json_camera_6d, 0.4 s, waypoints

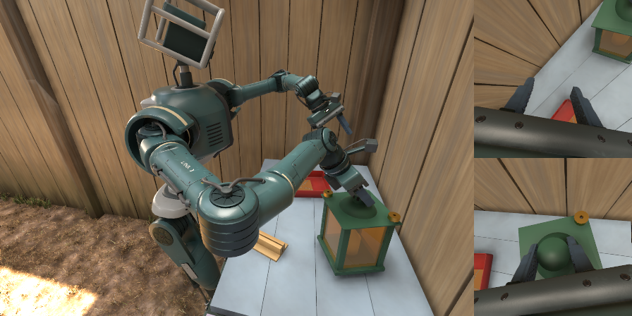R 331 97 596, 69 63 37, 6 46 -89, 45. L 357 -72 783, 59 80 10, -81 59 -2, 60. Base. Camera 614, -6 -89 -45
{"right": {"position": [0.331, 0.097, 0.596], "rotation": [0.726, -0.629, -0.277, 0.057, 0.457, -0.888], "gripper": 0.045}, "left": {"position": [0.357, -0.072, 0.783], "rotation": [0.074, 0.069, -0.995, -0.807, 0.590, -0.019], "gripper": 0.060}, "base": [0.000, 0.000, 0.000]}

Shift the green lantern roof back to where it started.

{"right": {"position": [0.330, 0.111, 0.600], "rotation": [0.722, -0.632, -0.282, 0.056, 0.459, -0.887], "gripper": 0.035}, "left": {"position": [0.356, -0.073, 0.783], "rotation": [0.073, 0.068, -0.995, -0.807, 0.591, -0.019], "gripper": 0.060}, "base": [0.000, 0.000, 0.000]}
